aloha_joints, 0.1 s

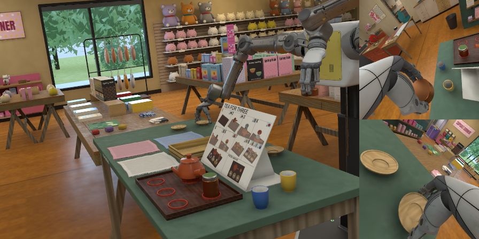R joints 26 94 -91 82 24 -26 132, 386 -828 28, 1 -2 -100, 38 -92 2, 96, tips 9 -6 134, 25 108 136, 6 103 135, -11 102 131. L joints 125 84 -117 135 -106 79 -71, 461 304 352, 1 0 -100, -80 -59 0, 51, tips 13 -15 134, 25 -82 135, 7 -82 135, -11 -47 60. Torso joints 791. Base. Camera 1373 1403 593, -34 -92 -21, -92 37 -11
[2.179, 1.474, -2.036, 2.350, -1.857, 1.375, -1.238, 0.50, 0.013, -0.015, 0.134, 0.025, -0.082, 0.135, 0.007, -0.082, 0.135, -0.011, -0.047, 0.060, 0.452, 1.642, -1.585, 1.428, 0.426, -0.446, 2.304, 0.93, 0.009, -0.006, 0.134, 0.025, 0.108, 0.136, 0.006, 0.103, 0.135, -0.011, 0.102, 0.131, 0.791, 0.000, 0.000, 0.000]

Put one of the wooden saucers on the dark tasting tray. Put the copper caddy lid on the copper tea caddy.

[2.179, 1.474, -2.036, 2.350, -1.857, 1.375, -1.238, 0.35, 0.013, -0.034, 0.131, 0.025, -0.071, 0.134, 0.007, -0.076, 0.134, -0.011, -0.047, 0.060, 0.451, 1.644, -1.583, 1.431, 0.423, -0.448, 2.307, 0.78, 0.008, 0.000, 0.135, 0.025, 0.109, 0.136, 0.006, 0.097, 0.135, -0.012, 0.102, 0.131, 0.791, 0.000, 0.000, 0.000]
